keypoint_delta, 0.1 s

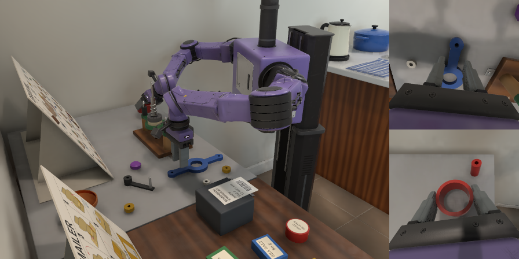R -242 555 1412, -57 65 51, 67 0 74, 71. L -59 565 925, -1 100 0, -53 0 85, 39. Base. Camera 613, -1 44 90, 100 2 0

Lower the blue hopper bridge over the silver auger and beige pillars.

R512441491500498485471499482 L500500500 B500500500
